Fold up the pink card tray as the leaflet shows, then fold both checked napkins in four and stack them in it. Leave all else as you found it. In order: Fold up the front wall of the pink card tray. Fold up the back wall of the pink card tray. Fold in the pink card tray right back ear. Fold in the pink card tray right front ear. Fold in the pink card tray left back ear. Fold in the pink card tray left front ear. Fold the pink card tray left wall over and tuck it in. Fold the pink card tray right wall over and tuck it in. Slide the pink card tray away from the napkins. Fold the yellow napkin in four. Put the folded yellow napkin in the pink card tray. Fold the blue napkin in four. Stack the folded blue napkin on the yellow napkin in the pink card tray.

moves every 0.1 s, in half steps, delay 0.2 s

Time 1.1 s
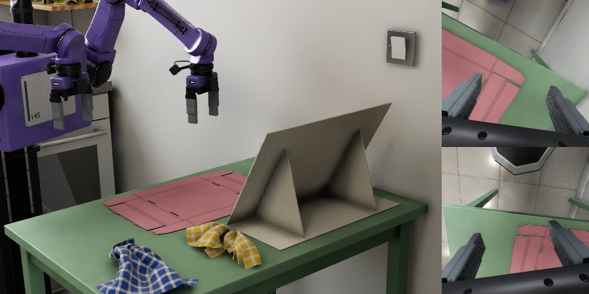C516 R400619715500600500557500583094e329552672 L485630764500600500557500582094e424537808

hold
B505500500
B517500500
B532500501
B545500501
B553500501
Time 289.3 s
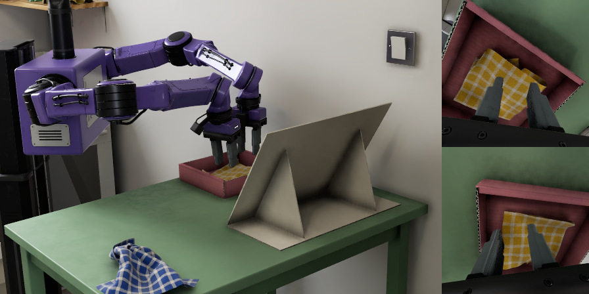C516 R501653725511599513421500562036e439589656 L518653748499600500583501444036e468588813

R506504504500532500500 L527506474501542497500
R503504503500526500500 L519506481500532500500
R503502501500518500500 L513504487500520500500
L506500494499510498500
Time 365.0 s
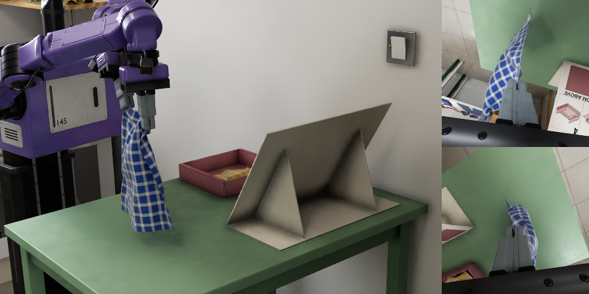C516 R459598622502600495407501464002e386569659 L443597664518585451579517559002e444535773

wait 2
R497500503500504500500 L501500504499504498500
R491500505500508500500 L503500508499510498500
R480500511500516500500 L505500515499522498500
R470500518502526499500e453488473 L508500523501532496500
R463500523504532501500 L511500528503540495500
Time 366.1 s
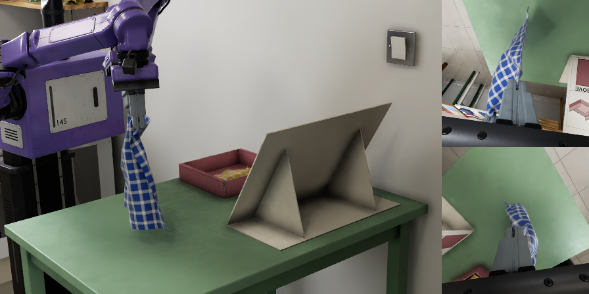C516 R451598626501600496401501489002e373565654 L446597670505585448594513532002e457537780

R458498525504536501500 L513502532502544493500
R460498524505536503500 L513502532503546495500
R460498524505536503500 L513502534503546495500
R461500528503536501500 L515502531503544495500
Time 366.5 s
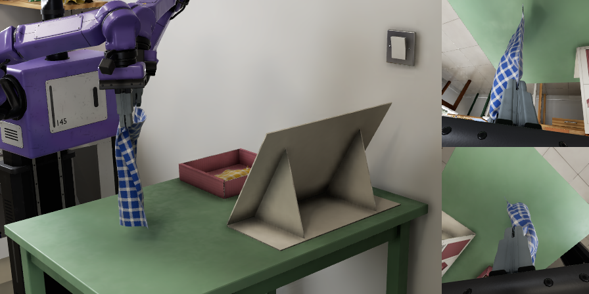C516 R445598630501600498400501508002e364561652 L447598675496586449599510509002e469542785

R461500534503536501500e453488499 L513502527503542495500
R459500541503536501500 L515502525504544494500
R459500547503536501500 L516502522504544492500
R458500550500538500500 L518502522502544493500
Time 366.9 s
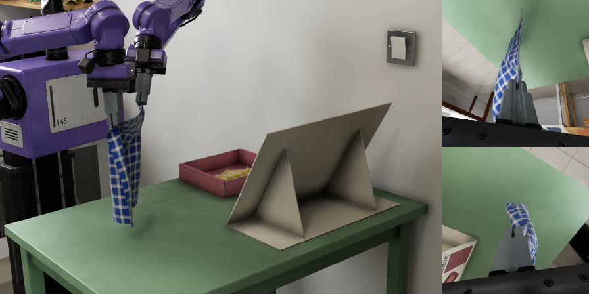C516 R438598635500600499405500530002e356559652 L450598680485587452598506482002e478549789

R459500554500538500500 L520500521502544493500
R457500554501538502500 L518500522503546495500
R459500554503538501500 L518502522503546495500
R458500552503538501500e456486513 L520502521503544495500e526532496
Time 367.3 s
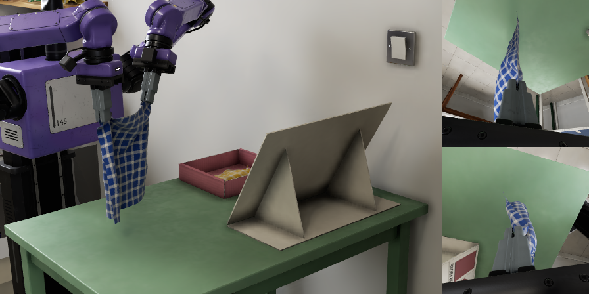C516 R430598644501600499414501551002e346555654 L453598684477588459590503456002e483554789

R458500552500538500500e456488513 L520502523503544495500e523530494
R458500552500536500500 L520500523503544495500e519526494
R462500551501534502500 L518500522503542495500e512520492
R471500539501526502500 L513500515501532496500e508514493
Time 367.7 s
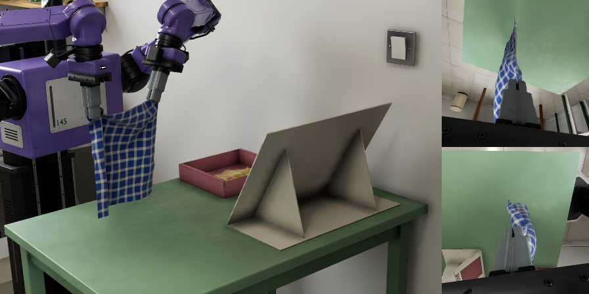C516 R423599653501600499428501570002e338553656 L456598688469589467574501433002e487559788

R481500525501518502500 L509502509501520496500
L504502505501510497500
hold
L500500500
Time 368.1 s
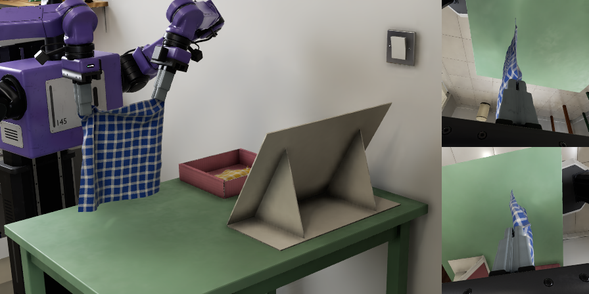C516 R418599660500600499440500580002e334551658 L459598691466590474561500421002e488561787

hold
hold
hold
hold
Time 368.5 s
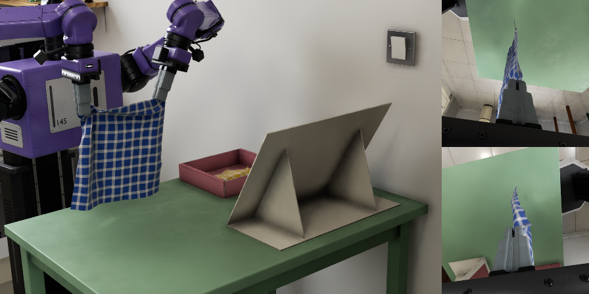C516 R418599660500600500440500580002e334551659 L459599691466591475560500420002e488561787

hold
hold
hold
hold
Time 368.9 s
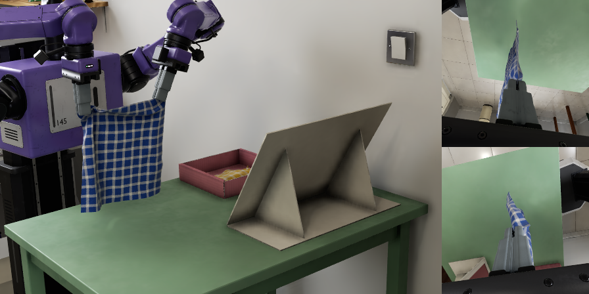C516 R418599660500600500440500580002e334551659 L459599691466591475560500420002e488561787

hold
hold
hold
hold
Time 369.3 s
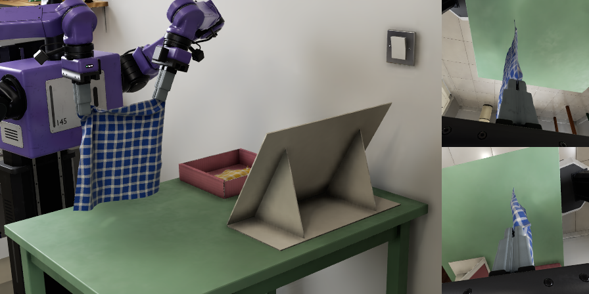C516 R418599660500600500440500580002e334551659 L459599691466591474560500420002e488561787

hold
hold
hold
hold
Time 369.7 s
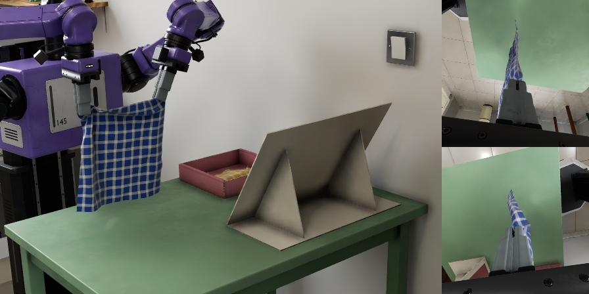C516 R418599660500600500440500580002e334551659 L459599691466591474560500420002e488561787

hold
hold
hold
hold
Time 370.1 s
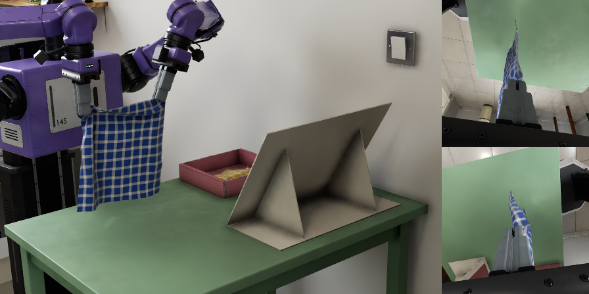C516 R418599660500600500440500580002e334551659 L459599691466591474560500420002e488561787

hold
hold
hold
hold
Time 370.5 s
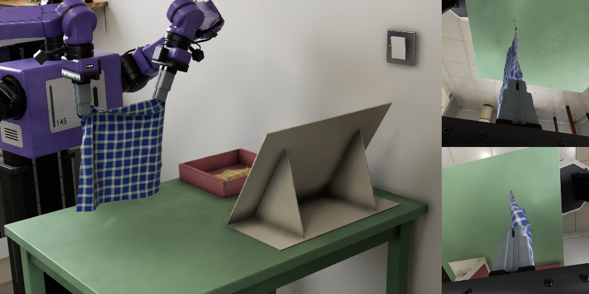C516 R418599660500600500440500580002e334551659 L459599691466591474560500420002e488561787

hold
R503500495 L505500496
R508500487 L511500488
R517500469 L525500473
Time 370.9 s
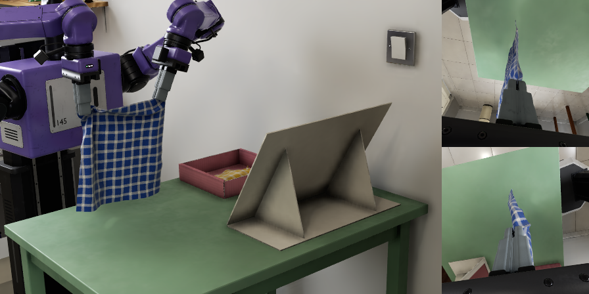C516 R418599660500600500440500580002e335551659 L459599691466591474560500420002e488561787

R528500451 L537500460
R534500438 L549500450
R537500433 L551502445
R536502437499500498500 L549502446
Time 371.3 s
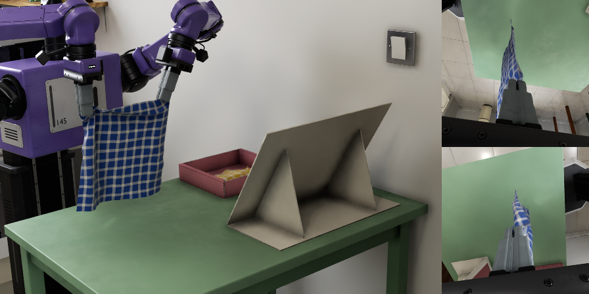C516 R421599654499600500440500580002e339551658 L463598686466591475560500420002e487562781

R534504442 L544504449
R533506447 L540506455e490520451
R530508452 L537508458e489522453
R531510454 L535508459
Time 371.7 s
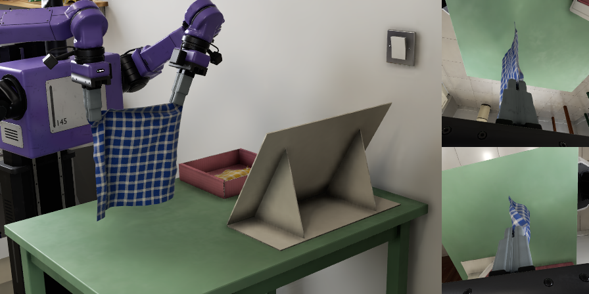C516 R428599643500600500440500580002e346552656 L472599676466591475560500420002e485565772

R528512457 L533510460
R522516465e528518489 L525516468
R513522477 L518522479
R506528492 L508530493
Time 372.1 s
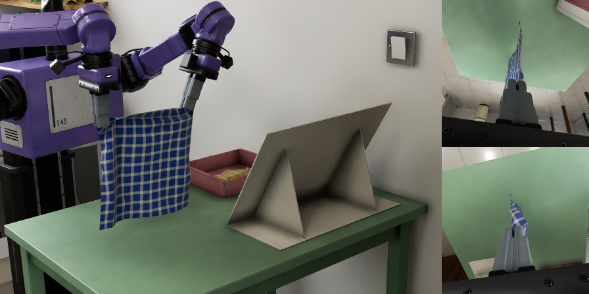C516 R433601634500600500440500580002e352555655 L479601668466591475560500420002e482568763

R499532503 L501532502
R492534513 L492534513
R485534520 L485534520
R479534526 L480534528
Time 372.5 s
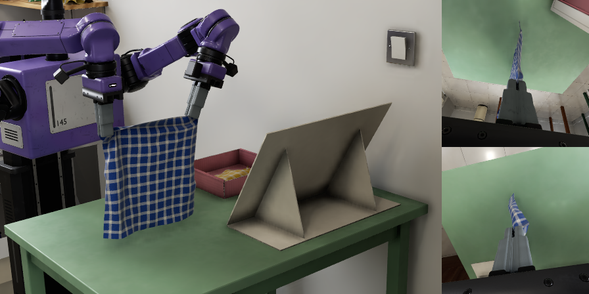C516 R434606634500600500440500580002e352557653 L480606668466591474560500420002e483570764

R475534532 L475534534
R471536539 L473536539
R468536542 L470538542e526506546
R468536544e463512491 L468538544
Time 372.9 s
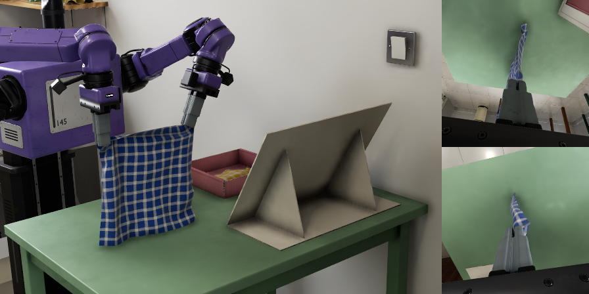C516 R431612638500600500440501580002e347558652 L476612672466591474560500420002e488570771

R466538543 L466538545
R465542546 L465540547
R463544548 L463542548
R462544551 L464544550
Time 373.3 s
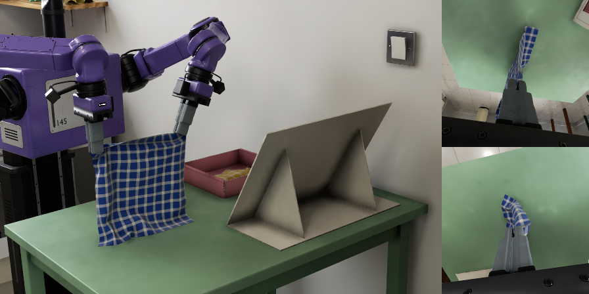C516 R425619646500600500440501580002e340560650 L470619680466591474560499420002e492571779

R462544551 L463546552
R462546551 L463546552
R462544551 L463546552e513512540
R461542549 L464542550
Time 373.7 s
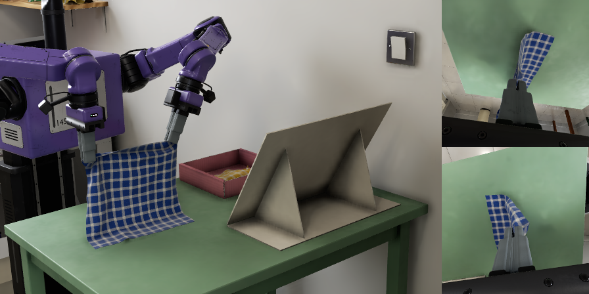C516 R418627655500600500440501580002e334562650 L464627689466591474560499420002e494572787

R465540547e477518493 L465540547
R466538545 L466538545
R466536545 L466538545
R465536546 L466536545
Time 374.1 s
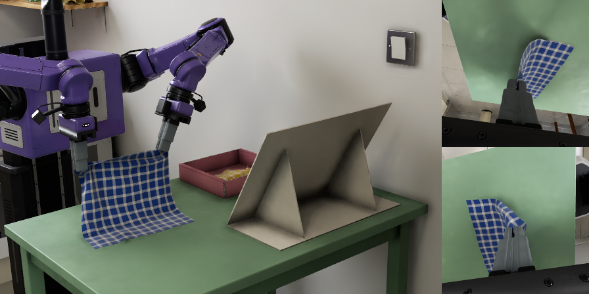C516 R412635663500600500440501580002e330564649 L457635697466591474560499420002e496573793

R465536546 L467536547
R466534545 L468534544
R469532540 L470532542e506512523
R477524531 L478524530
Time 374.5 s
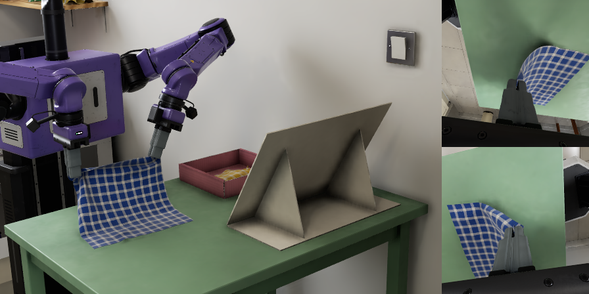C516 R406641671500600500440501580002e327566649 L451641705466591474560500420002e496574798

R485516520 L485518520
L495508510
R497504503
hold
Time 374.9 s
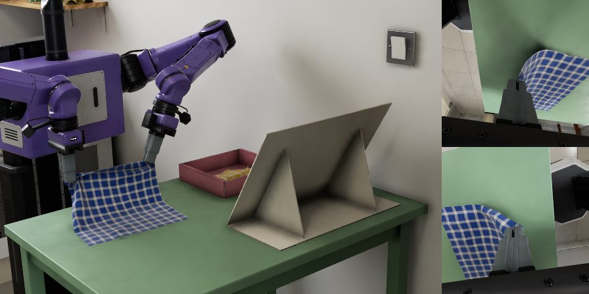C516 R402645676500600500440500580002e326567649 L447645710466591474560500420002e497576800

hold
hold
R503498495 L503500495
R505498490 L505500490
R511498477 L513498475
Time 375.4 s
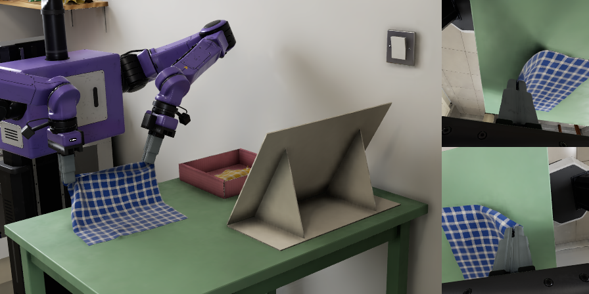C516 R402646676500600500440500580002e326567649 L447646710466591474560500420002e497576800

R518496465e506508494 L523496461
R523496454 L528496451
R525498449 L531498448
R525506449500502500500 L531504448
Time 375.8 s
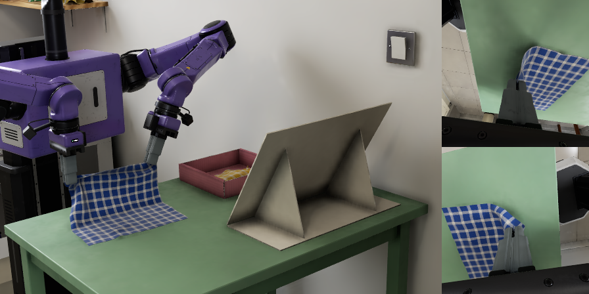C516 R405645670500600500440500580002e327568648 L451645703466591475560500420002e497576795

R526512451500504500500 L532512449499502498500
R527520455498506501500 L532520449499504498500
R527524455497506499500 L532526451499506498500e501528458
R526528458 L531530454498506501500
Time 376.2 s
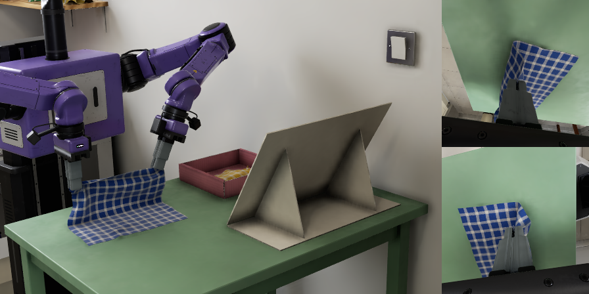C516 R409647663500600500441500581002e330568647 L456647695466591475559500419002e496577788

R526530458499504498500 L530532456
R523534461 L527534460
R522536463e525518487 L525534462
R520536464e525520487 L525536462499500498500
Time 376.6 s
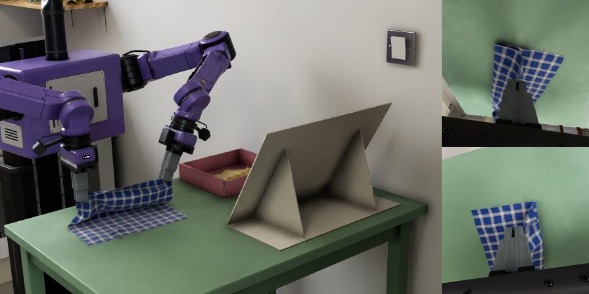C516 R414652655500600500443500582002e335570645 L461652687465590476557500418002e496583781

R522536463e526520489 L524538465
R520536466e527518491 L523538467
R518536471e525516492 L522536470
R515534476e523516492 L519534475
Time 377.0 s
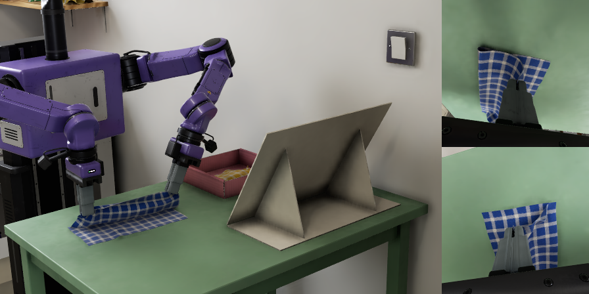C516 R418659649500600500443500582002e340573643 L465659681465590476556500417002e496587775

R513534477 L518532477
R512532479 L516532480
R510528480 L515530480
R509524484 L511526484
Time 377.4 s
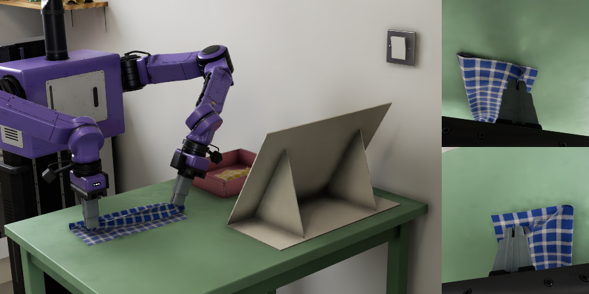C516 R420665644500600500444500583002e343576642 L468665676465590476556500417002e494592770

R506520487 L509520489
R504514492 L506512494
L503508497
hold
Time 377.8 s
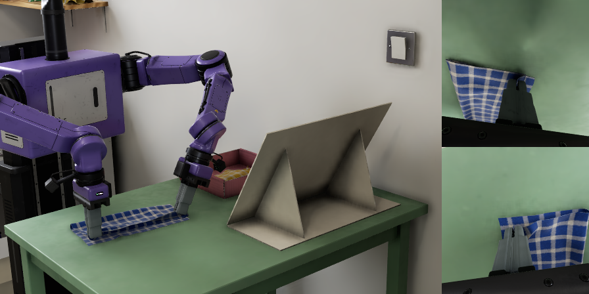C516 R422669642500600500443500582002e346578641 L470668674465590475557500418002e494594768

hold
hold
hold
R501500497501500502512 L504504499502500499512
R503500495501500502524 L505504496502500499524
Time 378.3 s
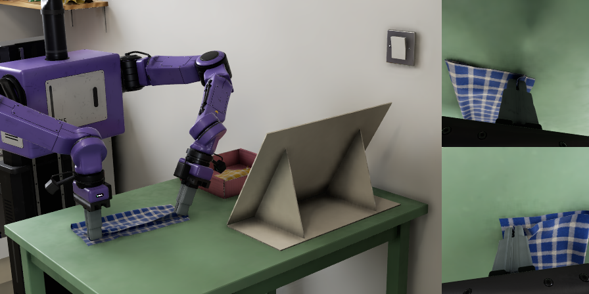C516 R422669642500600500443501583002e346578641 L470668674465590475557499418002e493594767

R503500489 L508504491
R503500484 L510500486
R503498478 L513496483
R504494475 L515494480
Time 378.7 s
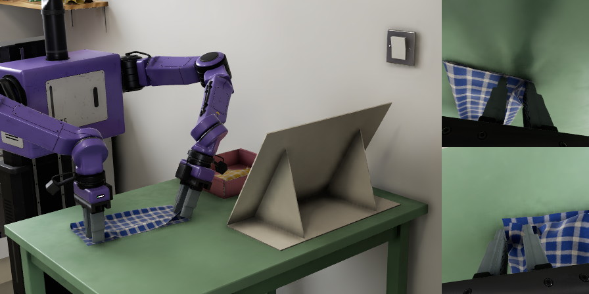C516 R422669640500600500444500583026e347578641 L471669672465591476557500418026e493595766

R504486475 L515486480
R506478479 L513478483
R504462486 L509462489
R502452493e487488504 L504452494
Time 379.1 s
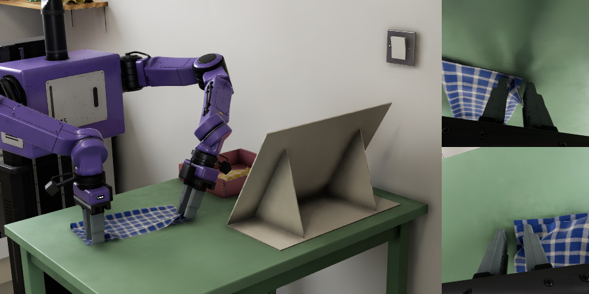C516 R423667636500600500443500582026e347578641 L474667669465591476556500417026e491595763

R501462497 L501462497
R500480500 L500480500
hold
hold
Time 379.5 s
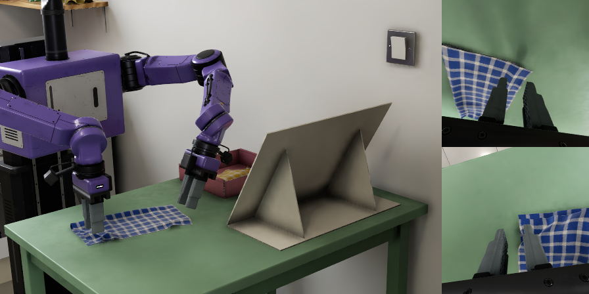C516 R423661635500600500443500582026e345576642 L474660668465591476557500418026e491592763

L500500500
hold
hold
hold
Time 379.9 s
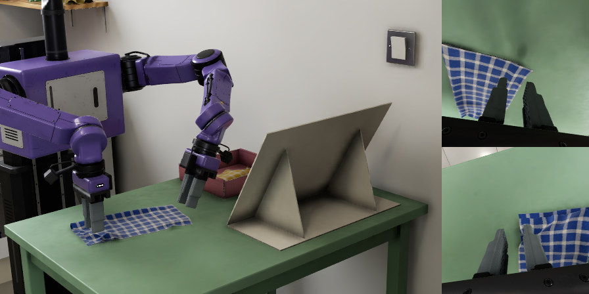C516 R423661635500600500443500583026e345576642 L474660668465591476557500418026e491592763

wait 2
R503498501500496500500 L499498503500496500500
R506498504500490500500 L497498503502490499500
R516496509502480499500 L496496508504480499500e506490513
R526494515502470499503 L494496513506470498503
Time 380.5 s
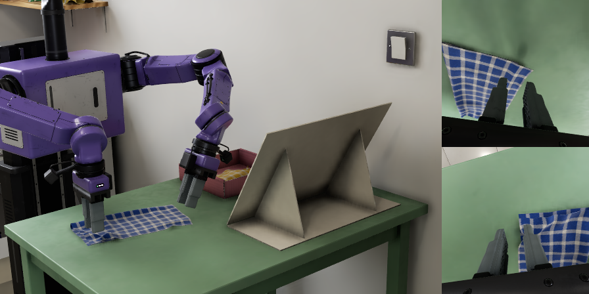C516 R424661635500600500442500581026e346576642 L474660668466591475559500419026e491592764

R533492516502462499500 L492494515506462498500
R536492520501456497500 L491494518506458498500
R538492519503456497500 L491492518508456499500
R538490519504456499500 L491492518508456499500
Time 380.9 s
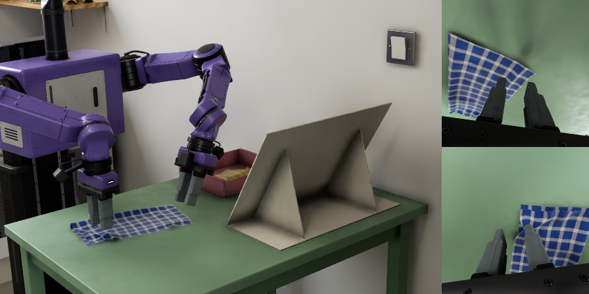C516 R429659638500600501426499567029e350576642 L473660671472592472574502433029e492587767

R537492517502456499500e532512500 L491492518508456499500
R536492520502456499503 L491494518508456497503
R536492520502456499500 L491494518508456497500
R536490520504456499500 L491492518508456497500
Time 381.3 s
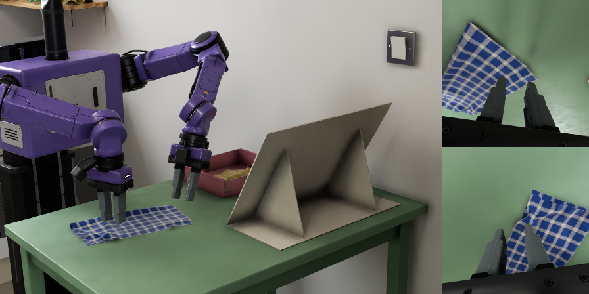C516 R435658641500600503410498544032e355578642 L471658674481594470590504456032e490578769

R538492519504456499500 L490492520508456499500
R540494520504456499500 L492494520508456499503e476456497
R544498523501456497500 L491500518508458499500e475462494
R547500527501456497503 L492504515508458497500e471464489
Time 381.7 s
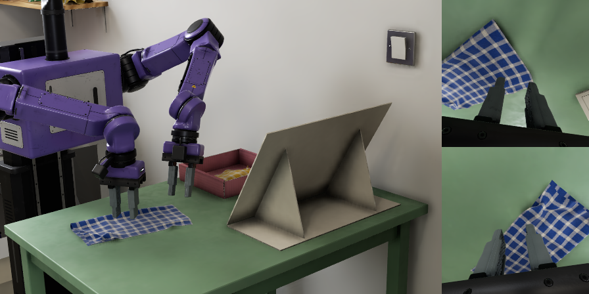C516 R442657645499600505402498518032e362579643 L470657677490595471598505482035e486569769

R550500530502456499500 L491508516508458497500
R553500533504456499500 L490508514508456497500
R555502532504458499500 L491508516508456499500
R555502532501458497500e552522516 L491508516508456499504
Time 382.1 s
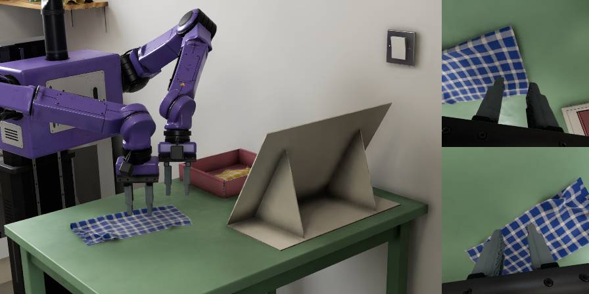C516 R451657650498600506400498491035e371582645 L468658680499596474600504508035e480563766

R555504532501458497500e552526518 L491508516508458499500
R555502532501456497503 L491508516508458497500
R555502532504458499500 L491510516508458497500
R552504531502460499500 L490512514506462498500
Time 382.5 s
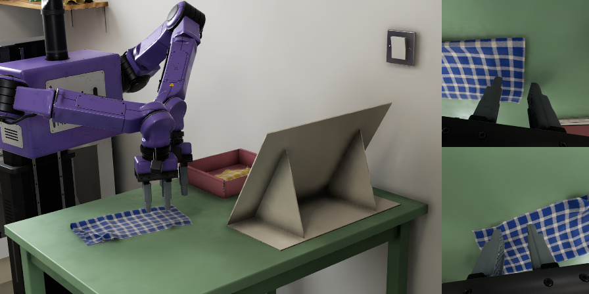C516 R461657655497600507406499465037e380586648 L466660683506598479594502535039e473558762

R548504530502472499500 L492520513504472499500
R545504527499484498500 L495526510502484499500
R533504523 L496526508
R521504514 L497518503
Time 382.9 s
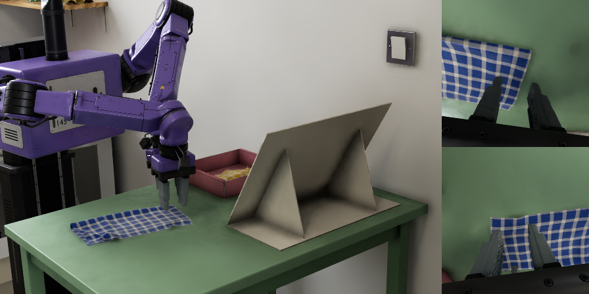C516 R469658661495600507414500448038e389588654 L465663685510598483585500552039e467555758

hold
R503500501 L498504501
hold
hold
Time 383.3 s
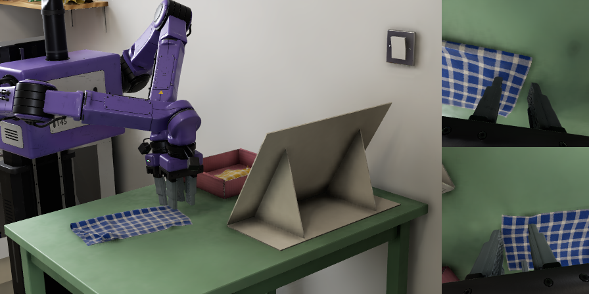C516 R472658662496600507415500447038e392589656 L465665685510598483585500552039e466556757

hold
L499508498
L499518498
L499522498e507514489
L501518497e508514491
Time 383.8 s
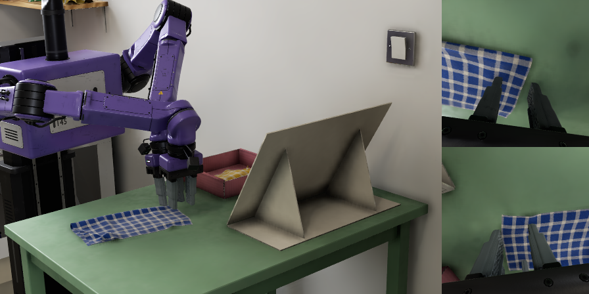C516 R472658662496600507415500448038e392589656 L465666685510598483585500552039e466557756

Le505508496
R501500502 L500504500
hold
hold
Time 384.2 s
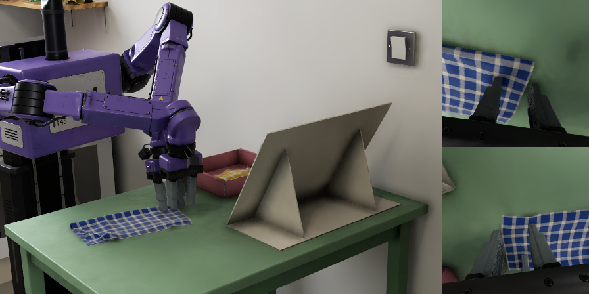C516 R472658662496600507415500448038e392589656 L465669685510598483585500552039e467558755

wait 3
L500500500
L499502503
L497504505
L494504508
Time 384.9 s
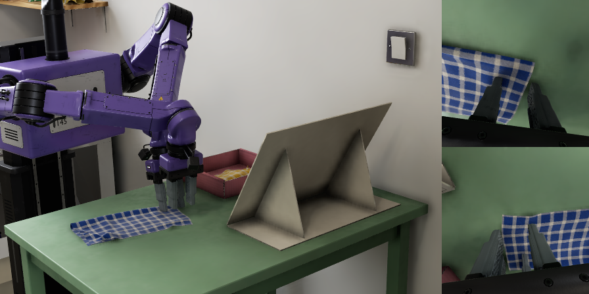C516 R472658663496600507415500448038e392589656 L465669685510598483585500552039e467558755

L493502511
L494502513
L494502513
L494502513
